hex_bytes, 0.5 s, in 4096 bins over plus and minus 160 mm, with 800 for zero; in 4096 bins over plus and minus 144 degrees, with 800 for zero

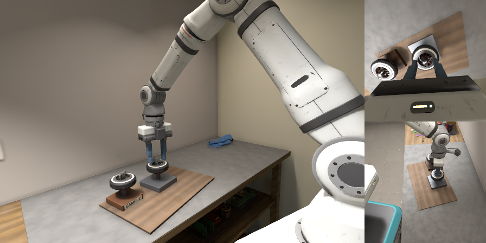R -100 254 676, 0 100 -1, 82 0 57, 42. Camera 362, -1 18 98, 100 4 0

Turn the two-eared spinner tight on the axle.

7FF807804800800830ED9
